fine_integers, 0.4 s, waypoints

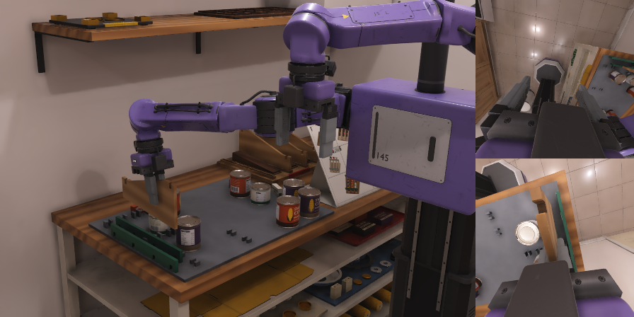R 495 -475 1041, 1 20 -98, 100 -8 -1, 13. L 490 -16 1288, 0 0 -100, 0 -100 0, 94. Base. Camera 1297 630 1599, -67 -68 -31, -72 70 1
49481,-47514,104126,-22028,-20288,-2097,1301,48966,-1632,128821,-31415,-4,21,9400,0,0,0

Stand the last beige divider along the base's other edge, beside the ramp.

36739,-54428,105429,-26622,-14352,-994,2,48916,-1684,128839,-31415,-9,10,9400,11,0,-3
